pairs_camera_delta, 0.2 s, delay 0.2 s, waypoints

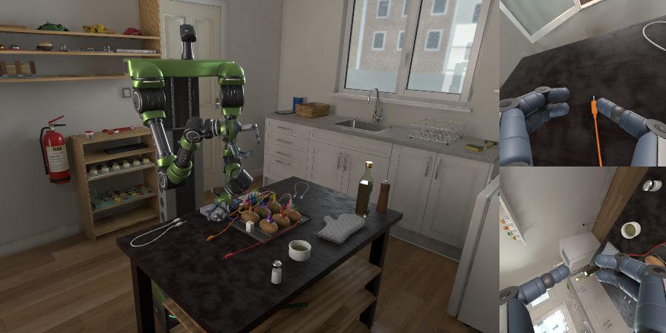R 23 -65 1212, 83 55 8, -53 75 38, 34, tips 0 -26 129, 12 24 131, -12 25 131. L -166 238 1470, -38 74 -55, -68 18 71, 34, tips 0 26 130, 12 -25 130, -12 -25 131. Base. Camera 1549, 2 -95 -32

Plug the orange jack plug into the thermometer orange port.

R: position x=+0 y=-1 z=+1 rotation rx=-0.1 ry=-0.2 rz=+0.4 grip=+1 thumb thumb_x=+0 thumb_y=+0 thumb_z=+0 index index_x=+0 index_y=+0 index_z=+0 middle middle_x=+0 middle_y=+1 middle_z=+0 | L: position x=-23 y=+31 z=+6 rotation rx=+7.1 ry=+14.4 rz=+1.2 grip=+1 thumb thumb_x=+0 thumb_y=+0 thumb_z=+0 index index_x=+0 index_y=+0 index_z=+0 middle middle_x=+0 middle_y=+0 middle_z=+0 | base forward=+0 left=+0 turn_left=+0.0
